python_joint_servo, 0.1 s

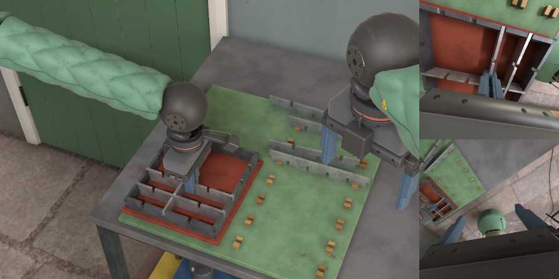R joints 108 40 -90 105 -74 98 -114, 730 -122 1070, 0 0 -100, 0 -100 0, 110. L joints 102 50 -113 113 91 -74 -9, 715 235 783, 0 0 -100, -94 -35 0, 5. Torso joints 521. Camera 212 -398 1708, 47 53 -70, 71 -70 -5
right.servo_j([1.887, 0.695, -1.566, 1.833, -1.288, 1.704, -1.984])
right.gripper.move(0.110)
left.servo_j([1.776, 0.875, -1.971, 1.967, 1.591, -1.297, -0.153])
left.gripper.move(0.005)
torso.move(0.521)

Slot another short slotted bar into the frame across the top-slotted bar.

left.servo_j([1.774, 0.874, -1.970, 1.965, 1.592, -1.296, -0.154])
left.gripper.move(0.022)
